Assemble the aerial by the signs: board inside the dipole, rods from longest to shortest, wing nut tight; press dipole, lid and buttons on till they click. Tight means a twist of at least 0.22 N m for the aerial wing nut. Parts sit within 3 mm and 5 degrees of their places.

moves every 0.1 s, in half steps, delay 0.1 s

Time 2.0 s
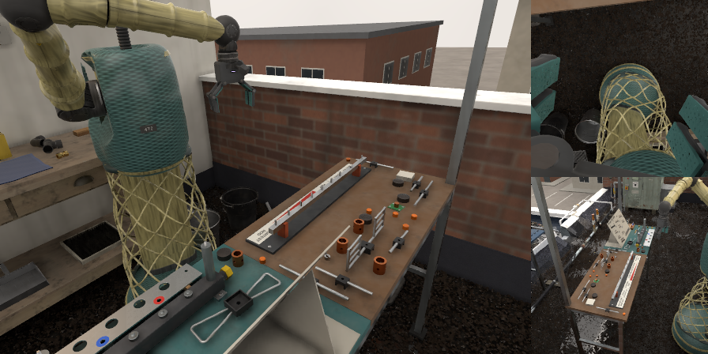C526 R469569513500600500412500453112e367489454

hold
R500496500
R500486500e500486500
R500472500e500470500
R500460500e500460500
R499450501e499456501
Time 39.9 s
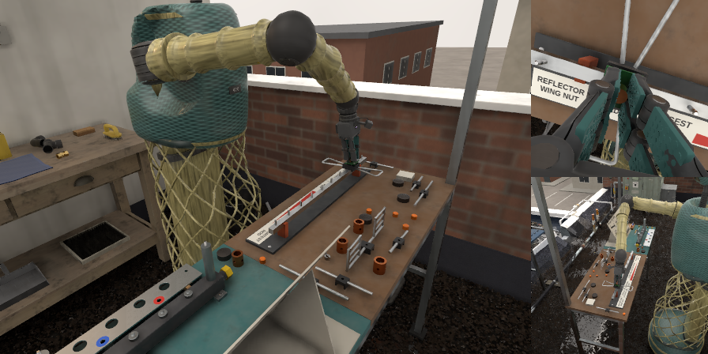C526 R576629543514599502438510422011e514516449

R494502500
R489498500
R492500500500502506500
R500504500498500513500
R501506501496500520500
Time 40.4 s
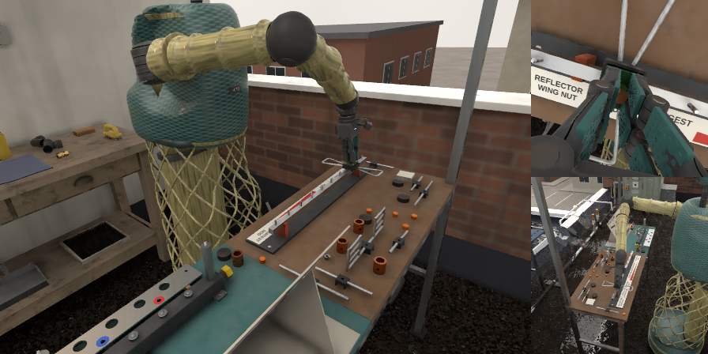C526 R575630543511599502437509423011e514516449

R501510501496500520500
R503514500498500513500
R503518500
hold
R501504501
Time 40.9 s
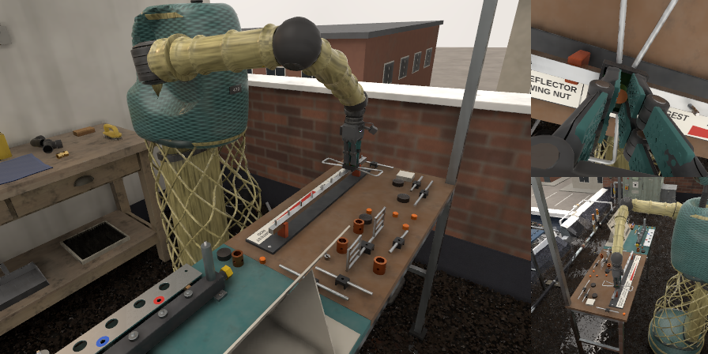C526 R576632543500600500437500422011e517519453

hold
hold
R500504500500500500513
hold
hold
hold
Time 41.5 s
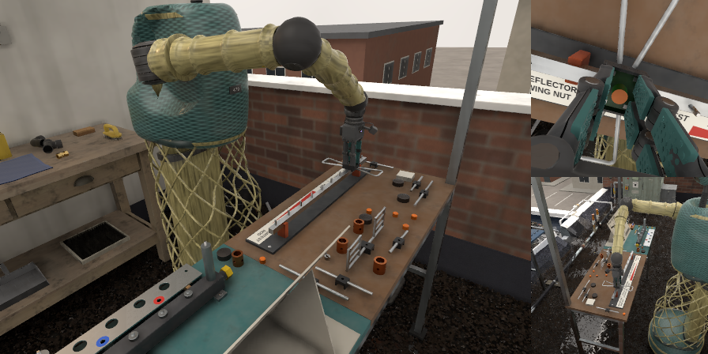C526 R576633543500600500437500422024e517519454

R500498500
R503478500e496494496
R510458496500498500511e492484491
R530466483500486500500e495490494
R549488471500472500500e500504500
R555502468500466500500e501518499
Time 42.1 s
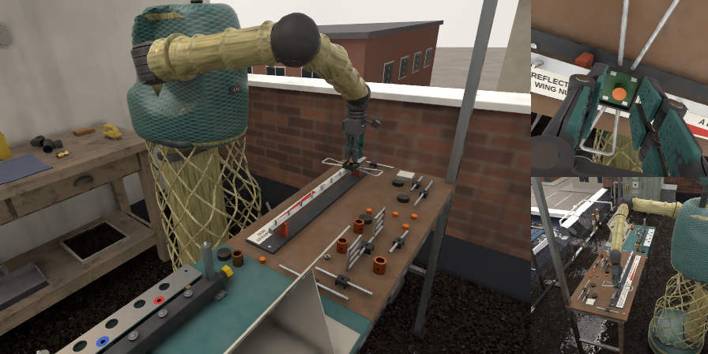C526 R579627541500600500441500420035e516517452

R549506474500464500500
R543508476500464500500
R541508476499464499500
R542508475500464497500e504518504
R543510476500464500500e504524504
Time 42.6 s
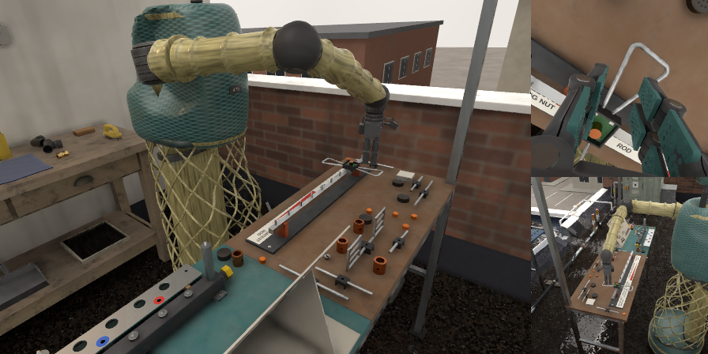C526 R593628534500600500471500404035e517521453

R541510476500464500500e505524506
R542508478499464499500e508522509
R542512478499464499500
R541510476499464499500
R541514476500464500500
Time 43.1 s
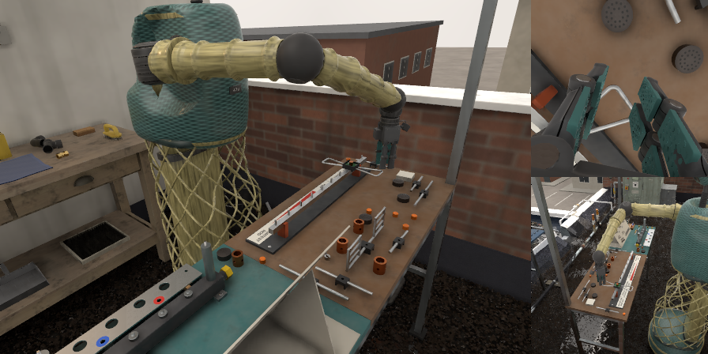C526 R605631527500600500505500400035e519528456

R542510475501464499500
R541512476500464497500
R541512476499464499500
R542512478499464499500e509532516
R542512478499464499500e509538516
